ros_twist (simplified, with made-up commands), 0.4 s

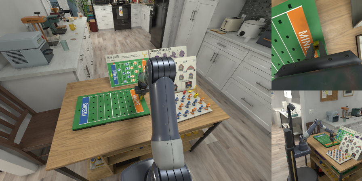R 622 -68 61, 19 0 -98, -1 -100 0, 17. Base. Head -14 44. Camera 21 133 726, 70 -18 -69, -25 -97 0

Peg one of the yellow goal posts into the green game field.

twist: {linear: {x: -0.001, y: -0.002, z: -0.001}, angular: {x: 0.00, y: 0.00, z: 0.00}}
gripper: {position: 0.033}
cmd_vel: {linear: {x: 0.000, y: 0.000}, angular: {z: 0.000}}
head: {pan: 0.00, tilt: 0.00}
